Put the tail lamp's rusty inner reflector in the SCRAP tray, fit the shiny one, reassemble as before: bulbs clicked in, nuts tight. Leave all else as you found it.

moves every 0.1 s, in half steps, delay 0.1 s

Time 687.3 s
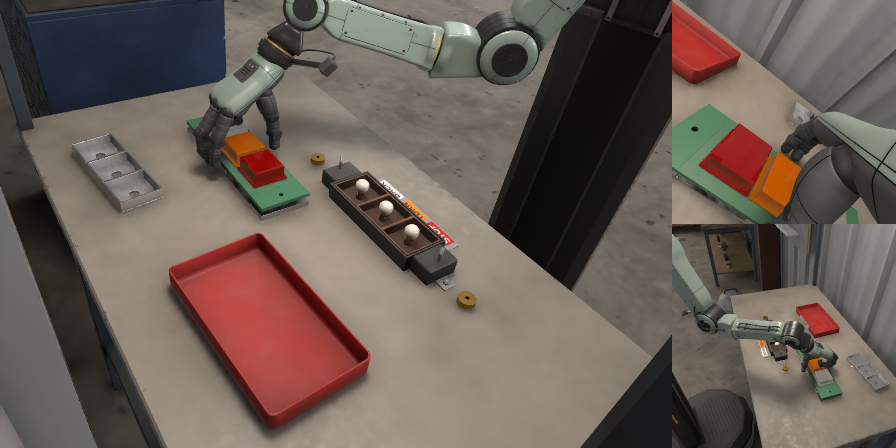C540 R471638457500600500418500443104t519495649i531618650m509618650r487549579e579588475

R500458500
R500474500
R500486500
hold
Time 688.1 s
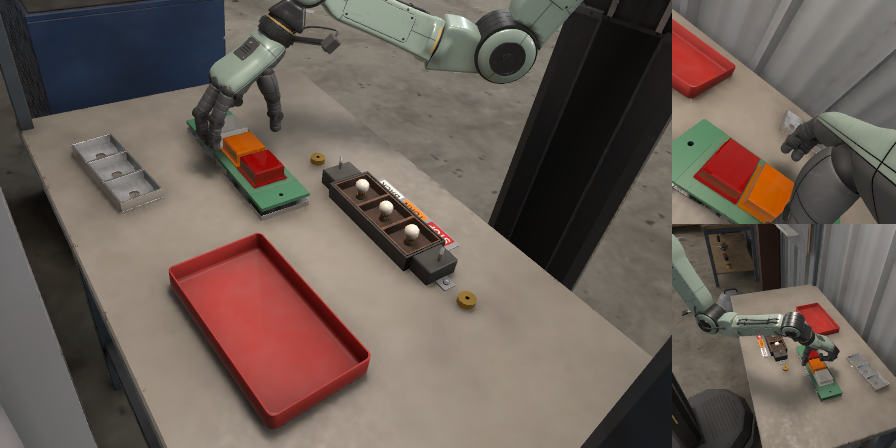C540 R472629457500600500418500443102t519496649i531616650m508617650r487549579e579588475

R544488482t500509500i500490500m500490500
R571494474t500510500i500490500m500490500
R589498468t500510500i500489500m500489500
R598500463t500511500i500489500m500489500
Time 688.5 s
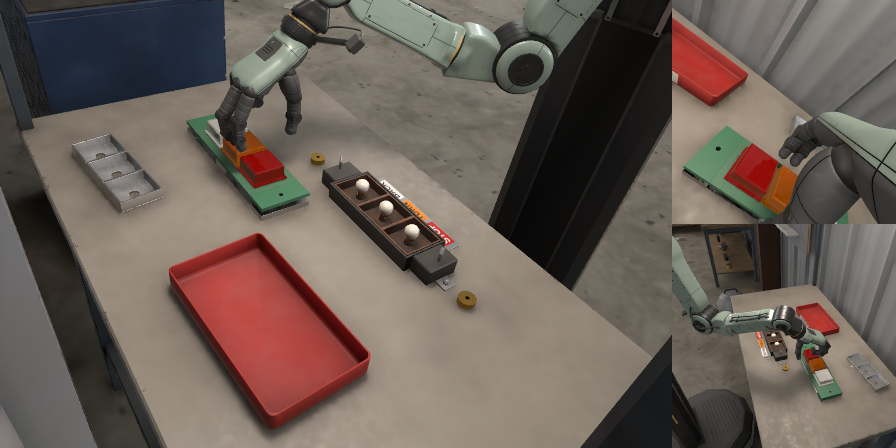C540 R483627453500600500418500443080t519506649i531605650m508606650r487549579e586591474

R600502463t500510500i500489500m500489500
R598502463t500509500i500489500m500489500
R598502465t500509500i500489500m500489500
R598502465t500509500i500495500m500494500
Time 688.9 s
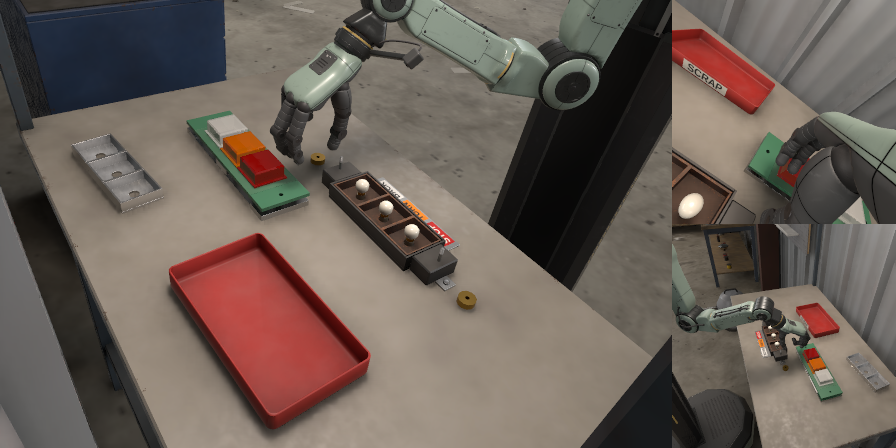C540 R505627445499600500417500444053t519518649i531590650m508591650r487549579e606596472

R591506466t500510500i500496500m500495500
R577512471t500500499i500499500m500499500
R548520482t500505499i499494500m500494499r500500499
R519524492t500502500i500498500m500498500r500500501
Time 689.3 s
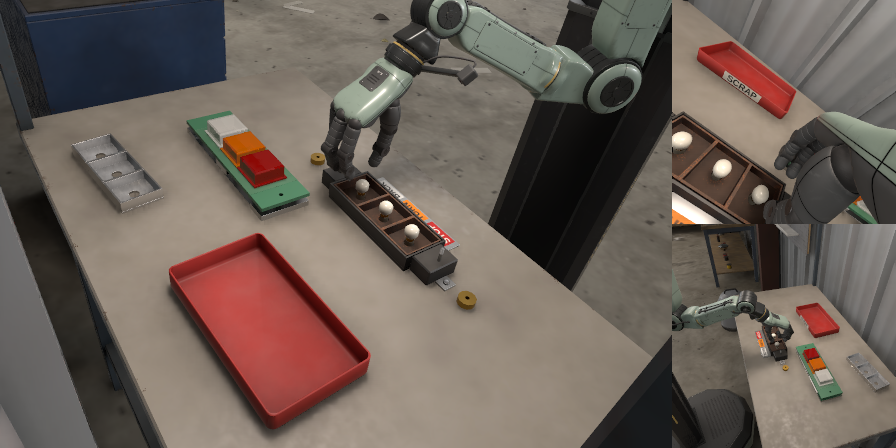C540 R523629439499600500417500444040t519526649i531585650m508585650r487549579e625597474

R504516496t500504500i500499500m500498500r500499500
Rt501511498i500496499m500495499r500500497
Rt500499500i500501500m501500500r500500501
Rt500498500m500502500r500500501
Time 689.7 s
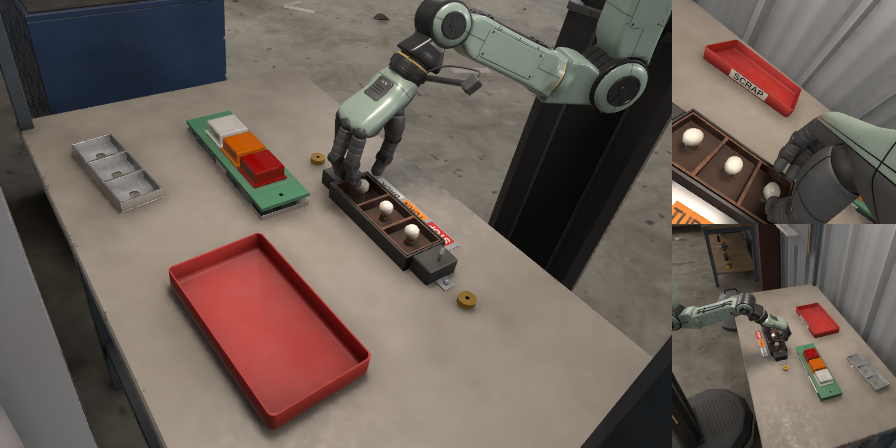C540 R525632438500600500418500443027t520534647i531580649m508580649r487548578e628596475

R500502502t499497501i500500501m500500501
R498506500i500500501m500499500
R498512500t500506499i500497499m500496499r500500499
R500522500t500502500i500498499m500498500r500500501
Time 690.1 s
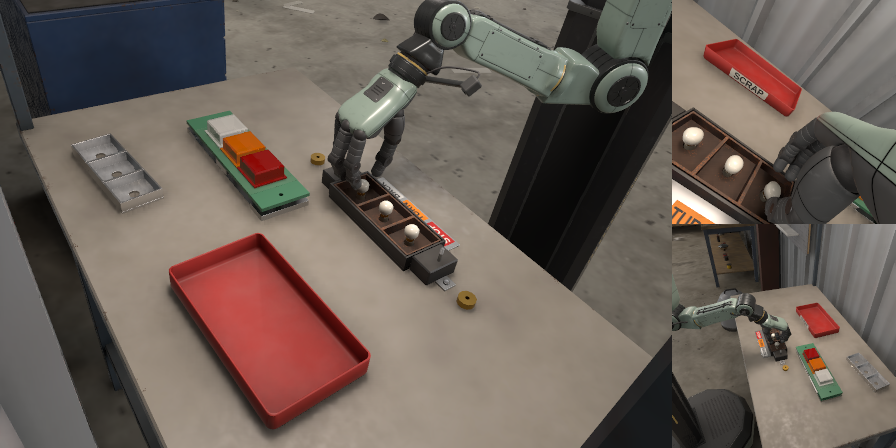C540 R524633438500600500418500443031t519531648i531582650m508581650r487548580e628596475

R500528500t500503500i500497500m500499500r500501500
R500524500t501508498i499495499m500497499r500501497
R500516500t500499500i500500501m500500501r499500500
R500508500t500497501m500501501r500499501
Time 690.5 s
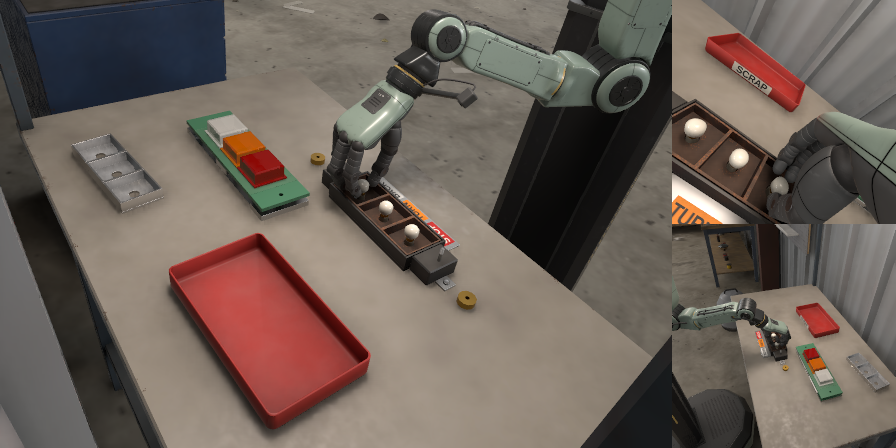C540 R524638438500600500418500443021t520537647i530577649m508578649r487549578e629596475

R500504500t499496502
Rt500498501
hold
Rt500503500i500496500m500498500
Rt500506500i500493500m500495500
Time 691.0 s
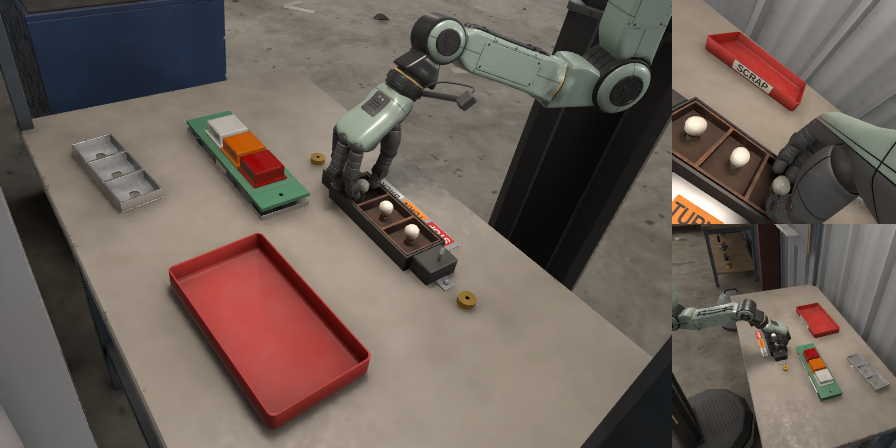C540 R524638438500600500418500443026t519533649i531579651m508579650r487548580e630596475

Ri500493500m500495500
Rt500505500i500493499m500495500
Rt500500499i500494500m500495500
Ri500498500m500495500
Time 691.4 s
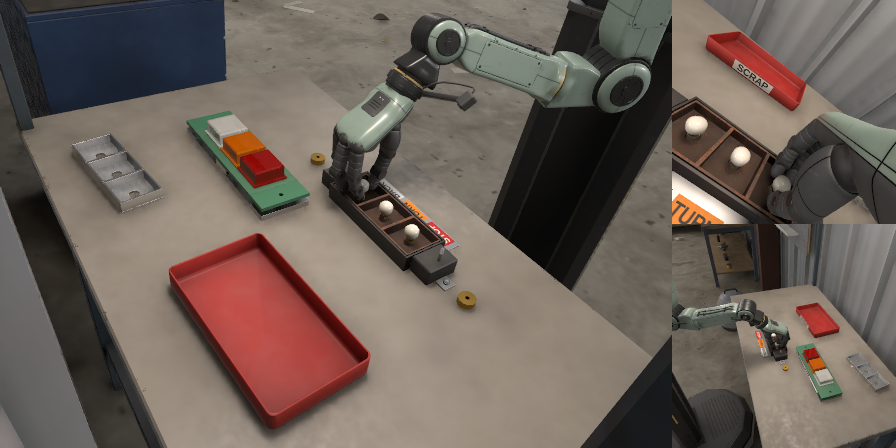C540 R524638438500600500418500443016t519537649i531571651m508573650r487548580e630596475

Rt501509497i499496498m500497498
Rt502524493i498490496m499492496r500501497
Rt504534488i497485494m499488493r500500496
R500498500t503526491i498488495m499490495
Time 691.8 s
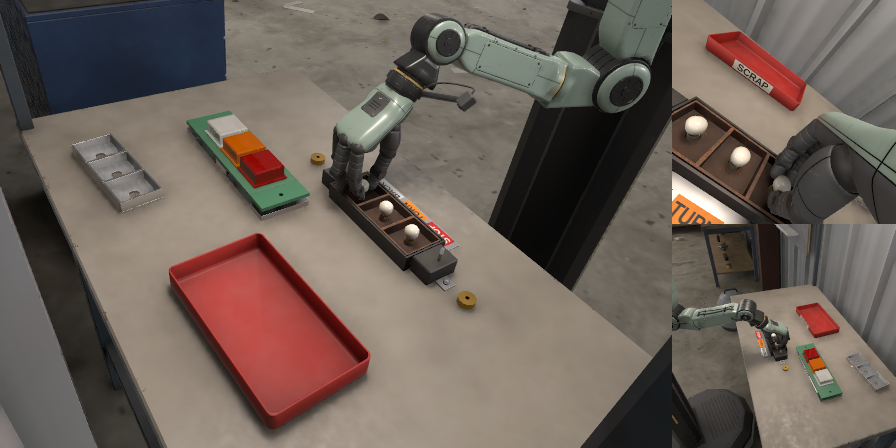C540 R524639438500600500418500443013t520539648i531570650m508572650r487549578e630596475

Rt503526491i497487495m499489495r500500497
R498494498r500500497
R498488500t503528490i497486495m500488495r500500497
R498482500t504531488i497484494m500487494r500501497
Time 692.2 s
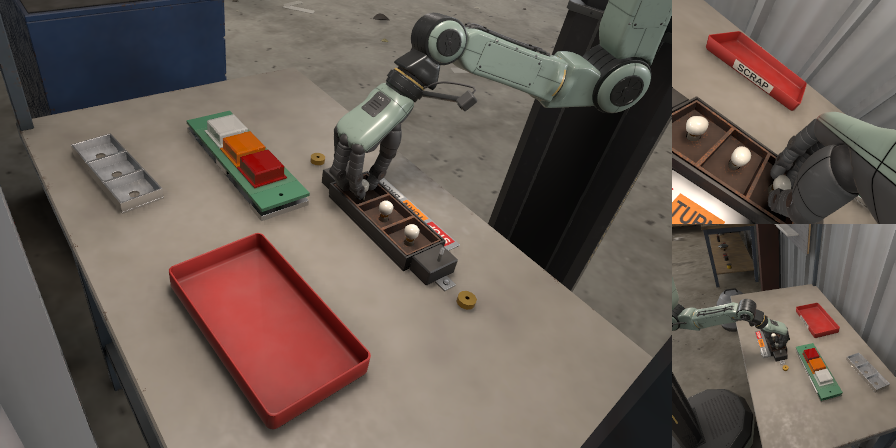C540 R525638438500600500418500443012t519540648i530570650m507572650r487548574e630596475

R498478500t504534486i497482493m500485493r500501497
R500484500m499485492r500501497
R500488500r500501497
R500494500
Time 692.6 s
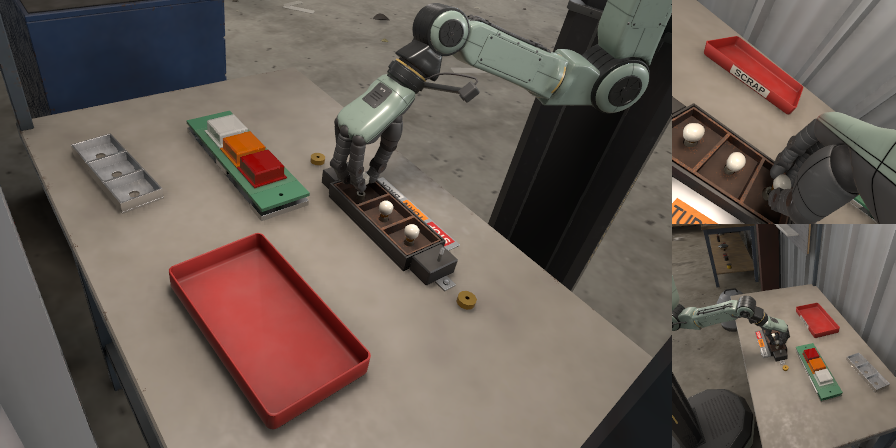C540 R524634438500600500418500443011t519541648i531570650m507572649r487550570e629596475

hold
Rt504533486r500502499
hold
R500498500t504530488i497484494m500486494
R500488500t503523492i497487495m501490495r500500499
R496476496t502516495i498491497m501493497
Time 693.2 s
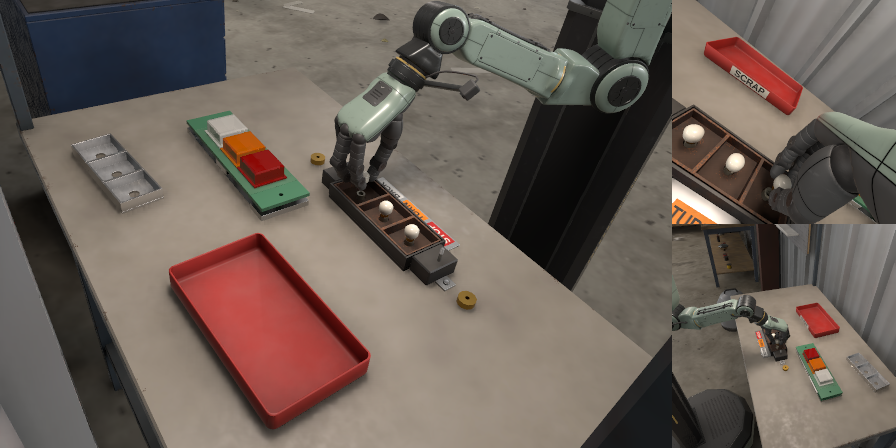C540 R524634438500600500418500443011t519541648i531570650m507572649r487552568e628596475

R474472482t501512496i498492497m501494497
R449476465t501510497i498494498m500495498
R430488453t501508498m500496498
R422502449t501507499i499495499m500497499
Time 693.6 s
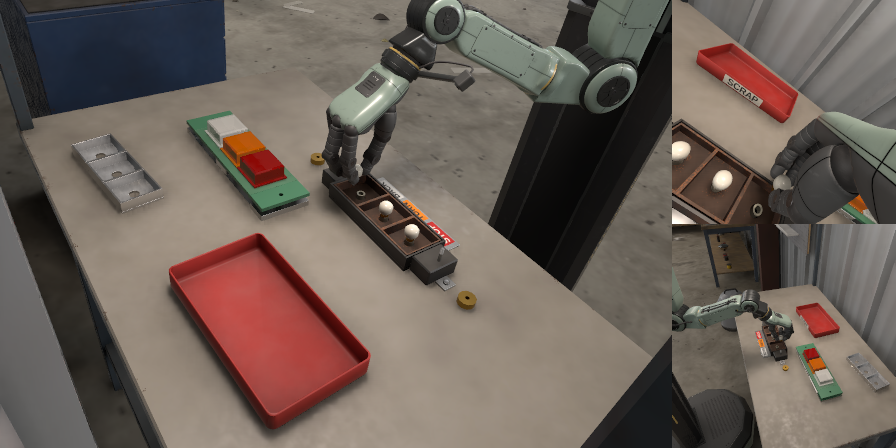C540 R519629434500600500418500443013t519539648i531570650m508572650r487552567e621597473

R438522458t501506499i499496499r500500501
R460542472r500500502
R483552488t501505498m500498499r500499502
R496552498r500499502
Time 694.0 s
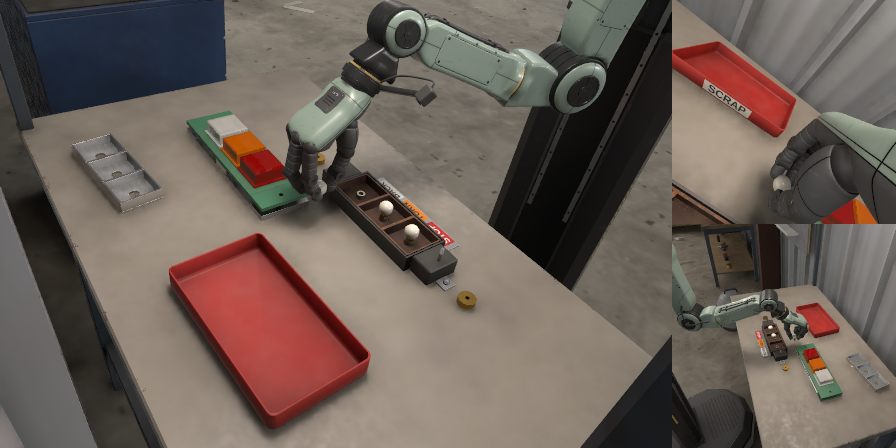C540 R505635425501600500418501443014t519539649i531571650m508573650r487552568e607596469

R502538500t501505499i499497499r500499502
R502520502r500499502
R502510502r500499502
Rt501505499
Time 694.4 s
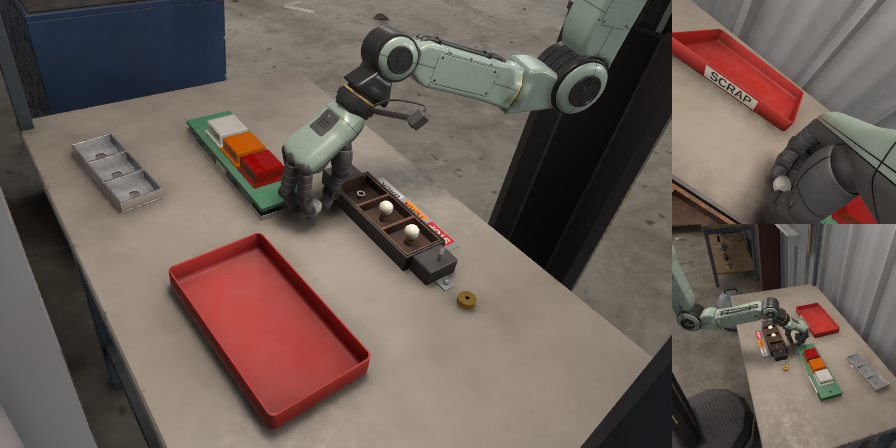C540 R505641425500600500418500443014t519538649i531571650m508573650r487550571e609596470

Rr500500501
R500502500r500500501
Rt501503499i500498499m500499500
Rt500501500i500499500
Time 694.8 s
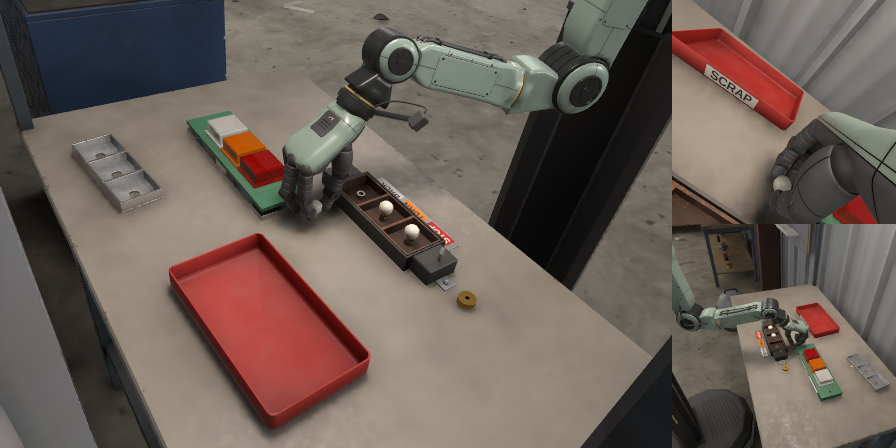C540 R505641425500600500418500443014t519538649i531571650m508573649r487550572e609596470

Rt500499500i500501500m500501500r500500499
hold
Rt500499500i500501500m500501500
Rt500499500i500502500m500501500
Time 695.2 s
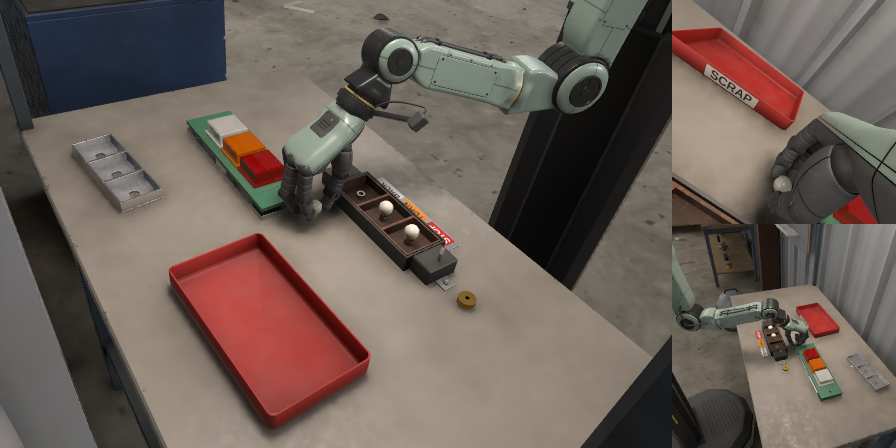C540 R505642425500600500418500443017t519537649i531572650m508574650r487550571e609596470

Rt500497500i500504500m500503500
Rt500494500i500508500m500507500r500499503
Rt501493500i500510500m500509500r500499505
Rm500506500r500499506
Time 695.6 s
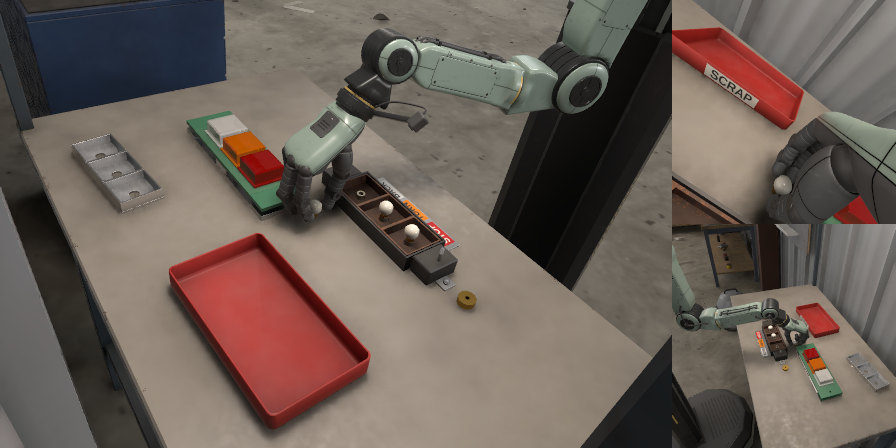C540 R505642425500600500418500443030t519531649i531580650m508581650r487549574e609596470

Rr500500505
hold
R500498500r500500502
R500488500
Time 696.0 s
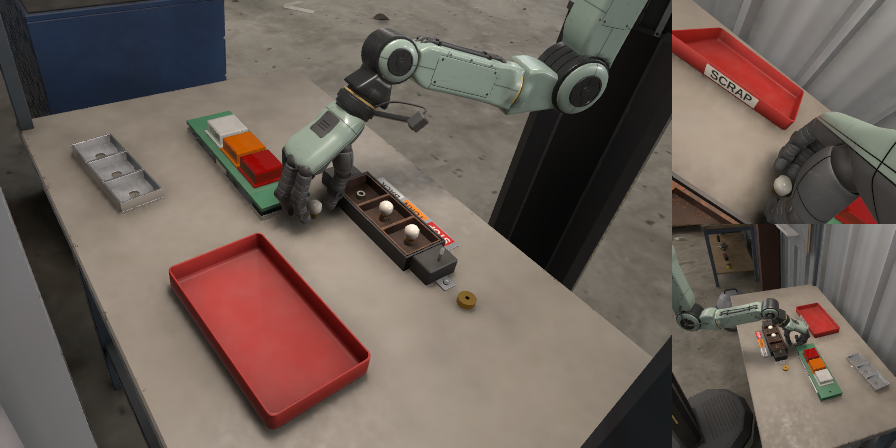C540 R505642425500600500418500443035t520529649i531583650m508583650r487549579e609596470

R500478500
R502462500
R508450499
R534456499t500501500
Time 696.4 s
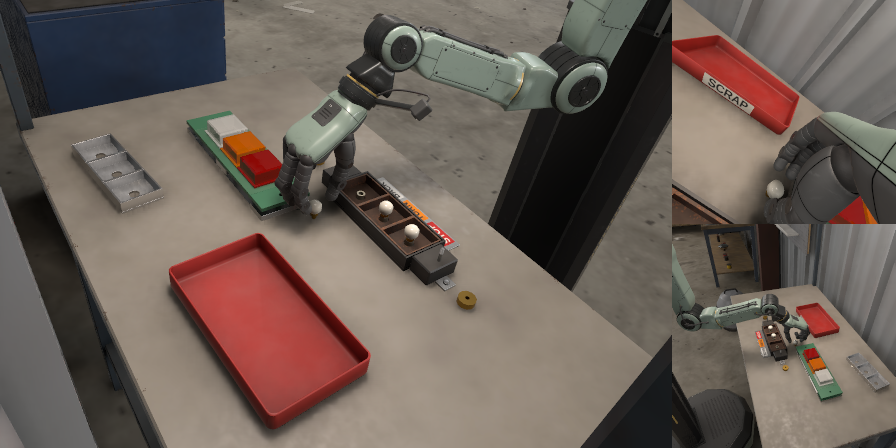C540 R506634425500600500418500443036t520528649i531583650m508583650r487548580e608596470

R564472500
R585486498
R593496498
R586502500
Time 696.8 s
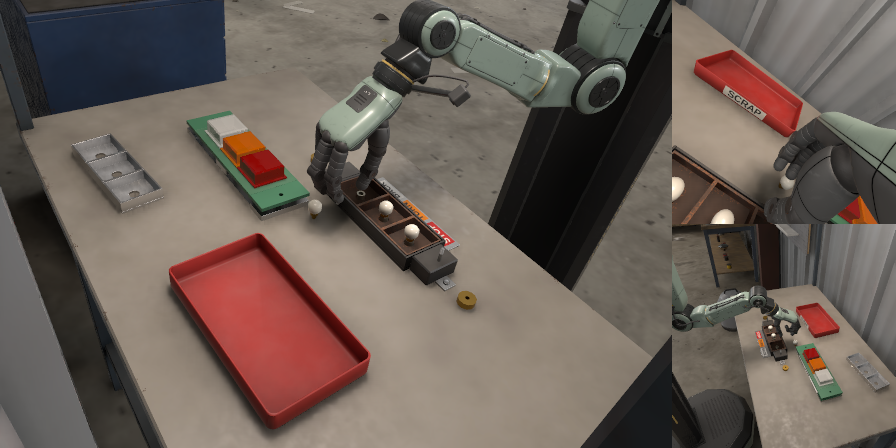C540 R520630425499600500417500443035t520529649i531583650m508583650r487548580e618597472

R572506499
R548510498
R524512500
R508508499
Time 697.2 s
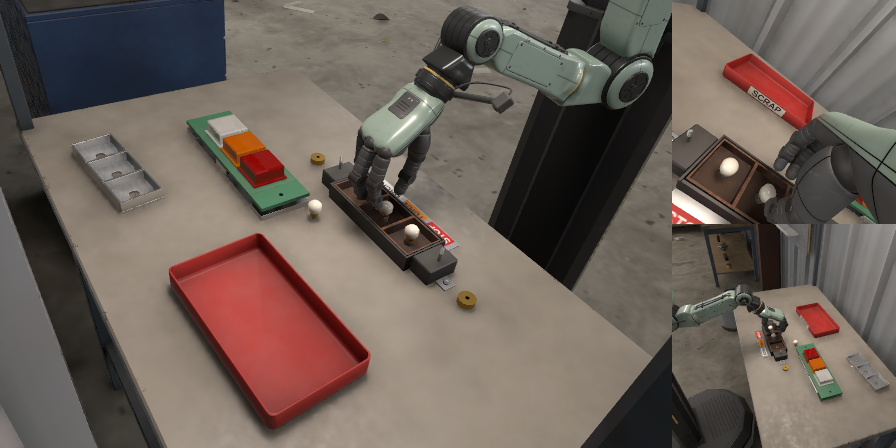C540 R534631425499600500418500443035t520529649i531583650m508583650r487548580e632596478

hold
R500500500
hold
Rt500503500i500497500m500498500
R500506500t500502500i500498500m500499500
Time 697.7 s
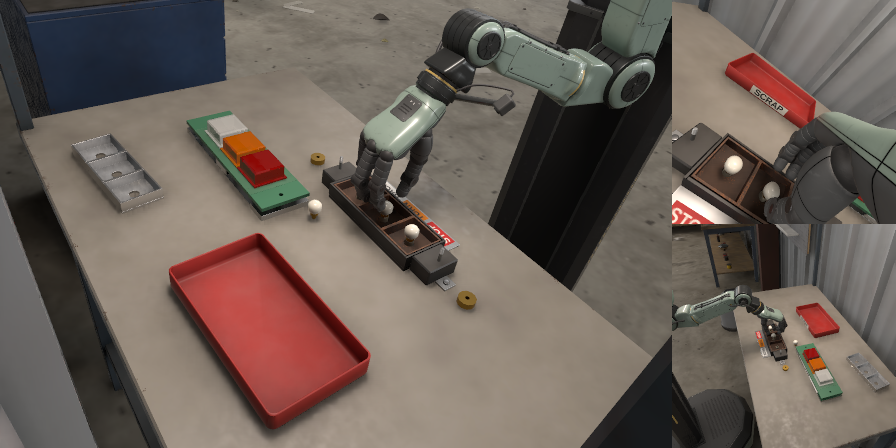C540 R534632425500600500418500443034t520530649i531583650m508583650r487548580e633596478

R500514500t500505499i500497499m500498499r500500498
R500522500t500502500i500498500m500499500r500500501
R500526500t500502500r500500501
R500524500t500503499i500498500m500499500r500500498
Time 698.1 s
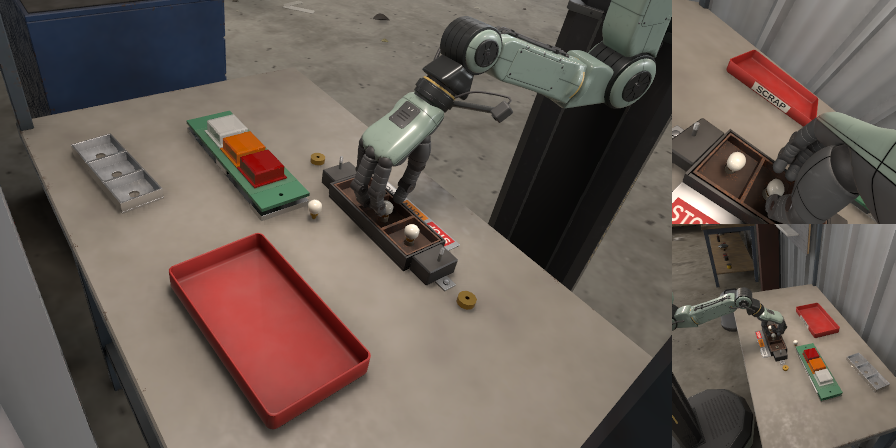C540 R534636425500600500418500443028t520533649i531580650m508581650r487548580e633596479

R500518500t500499500i500499500m500498500r500500499
Rr500500501
Ri500501500r500500502
Rr500500501
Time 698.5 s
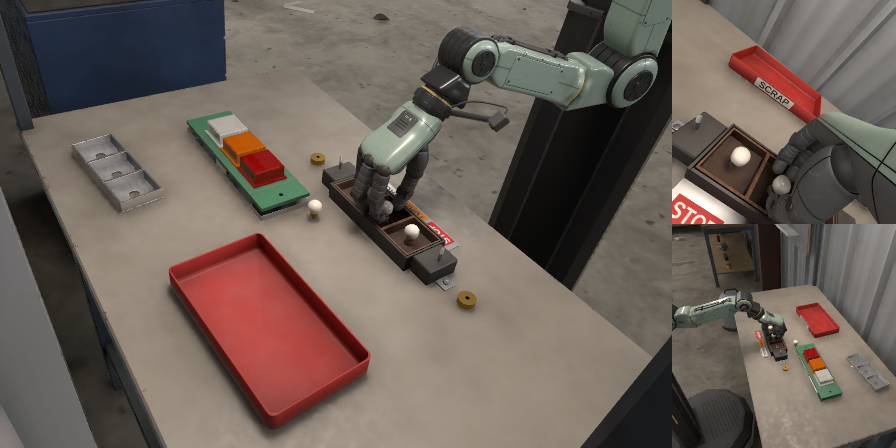C540 R534638425500600500418500443027t520533649i531579650m508579650r487548580e634596479

R500500500t499499500
Rt499501500i500498500m500499500
Rt500505500i500495500m500496500
Ri500495500m500496500
Rt500504500i500494500m500496500
Rt500499500i500495500m500496500
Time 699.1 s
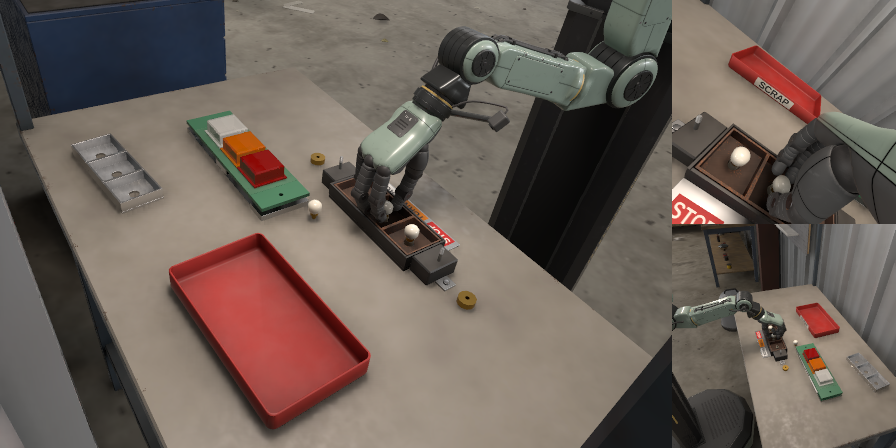C540 R534638425500600500418500443019t520537649i531575650m508576650r487548580e634596479

Ri500494500m500496500
Ri500499500m500495500
Rt500507499i499496499m500498499r500500499
Rt502519495i498492497m500494497r500500497
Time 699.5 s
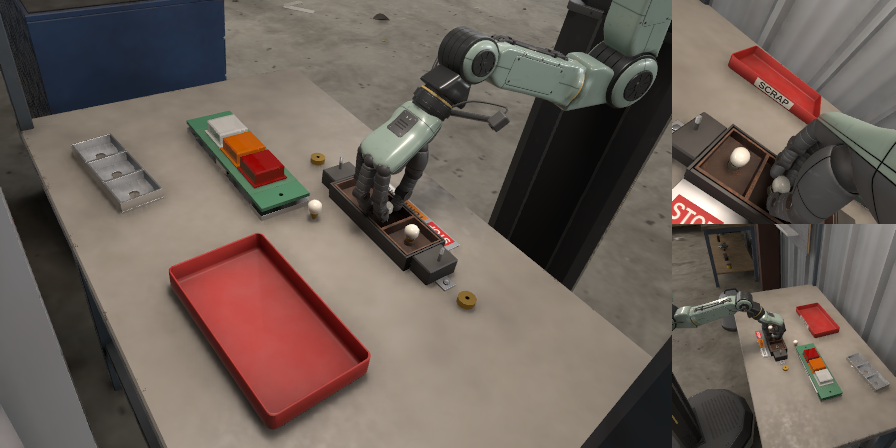C540 R534638425500600500418500443017t520536649i531571651m508572650r487548580e634596479

Rt502526491i498488495m499490494r500500496
Ri498488495
R500494500i497486495m499488495r500500497
R498488500t502523492r500500497
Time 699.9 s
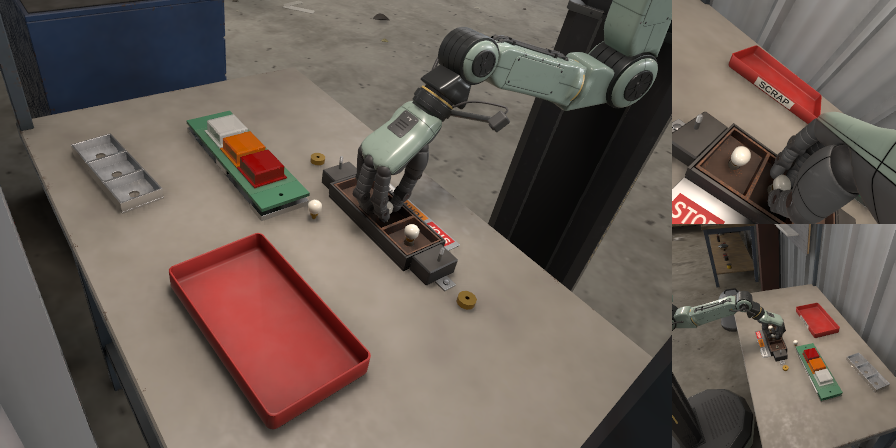C540 R534639425500600500418500443012t520540648i531570650m507572649r487548576e634596479

R498482500t502524491m500488495r500500497
R500476500t503528489i497484494m500487494r500501497
R502478500t503527490r500501497
R500488500t502524492i498487495m500489495r500501497
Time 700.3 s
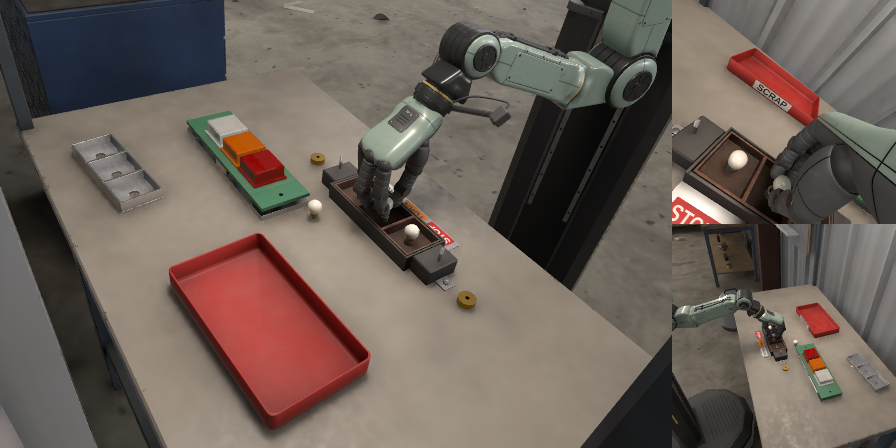C540 R534635425500600500418500443012t519540648i531570650m508571649r487549572e633596479

Rt502523492r500501497
hold
hold
Rr500502499
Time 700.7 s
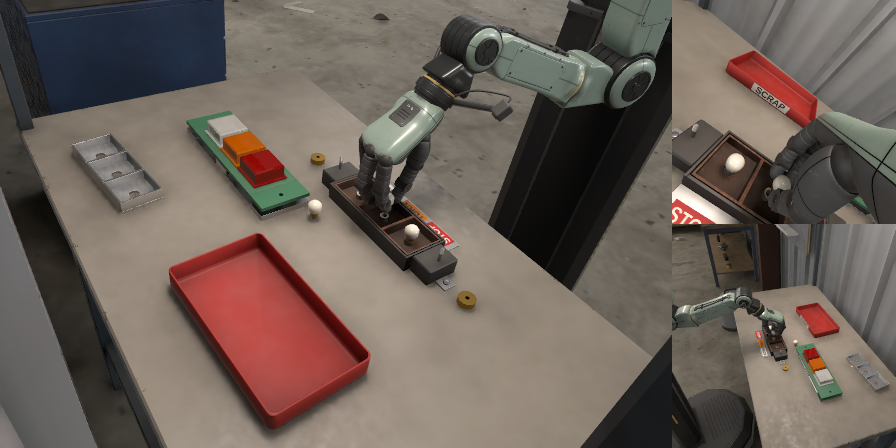C540 R534634425500600500418500443012t519540648i532569650m508571649r487550569e633596479

R502498500t502521493i497489496m500491496
R500488500t501515495i498492497m500494497r500501499
R494478495t501511497i498494498m500496498
R474474482t501508498i498495499m500496499
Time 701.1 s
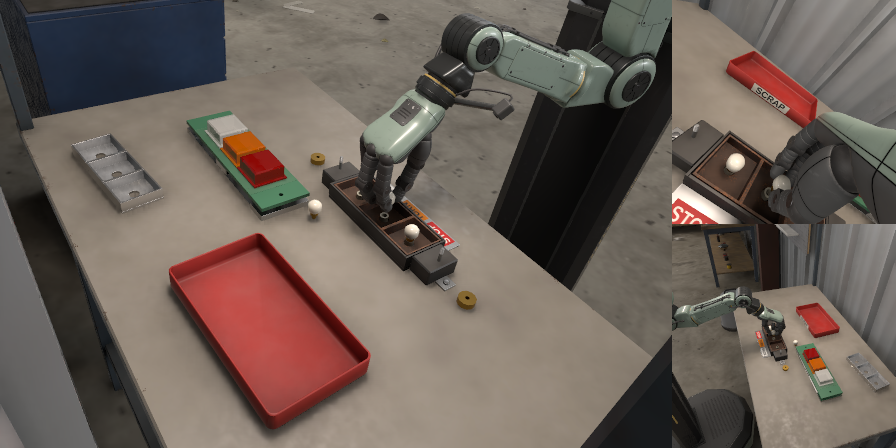C540 R534632425500600500418500443012t519539648i531570650m508572649r487552568e632596478

R451476467500498500500t501506499i499496499m500497500
R428486453t501506499
R421500447t501505499i499496499m500498499r500499501
R438522456i499497499r500499502
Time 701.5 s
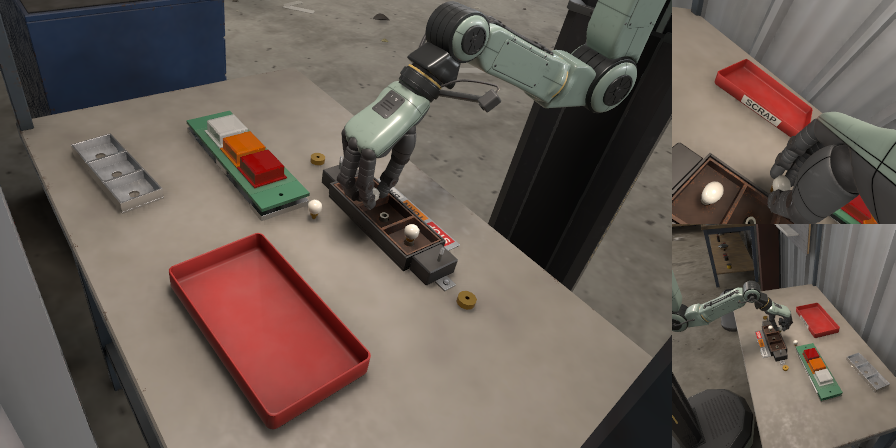C540 R522628416500600500418500443014t519538649i531570650m508572650r487552567e616597471

R460542472r500499503
R483552488
R496550498
R502538502t501505499r500500501
